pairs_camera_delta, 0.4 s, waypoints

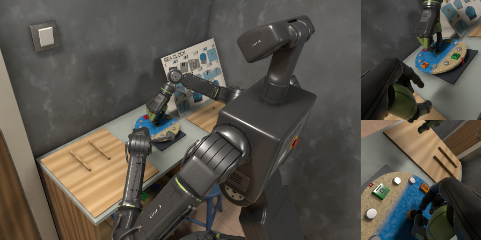R -107 9 1297, -15 75 65, -63 43 -65, 2, tips 18 33 107, 19 56 108, 7 44 67, -10 42 60, -21 41 55. L -123 103 1105, 9 56 83, 28 78 -56, 15, tips 15 -26 124, 15 -68 125, 6 -43 74, -10 -41 66, -22 -39 60. Base. Camera 864, 9 -79 -61

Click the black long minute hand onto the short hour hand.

R: position x=+0 y=+2 z=+1 rotation rx=-0.2 ry=+1.6 rz=+1.2 grip=-2 thumb thumb_x=-1 thumb_y=+5 thumb_z=-3 index index_x=+1 index_y=-5 index_z=-3 middle middle_x=+0 middle_y=+0 middle_z=-2 ring ring_x=+0 ring_y=+0 ring_z=-2 little little_x=+0 little_y=+0 little_z=-2 | L: position x=+0 y=+0 z=+0 rotation rx=+0.0 ry=+0.0 rz=+0.0 grip=-1 thumb thumb_x=+0 thumb_y=+0 thumb_z=+0 index index_x=-1 index_y=+1 index_z=+0 middle middle_x=+0 middle_y=+0 middle_z=+0 ring ring_x=+0 ring_y=+0 ring_z=-1 little little_x=+0 little_y=+0 little_z=+0 | base forward=+0 left=+0 turn_left=+0.0
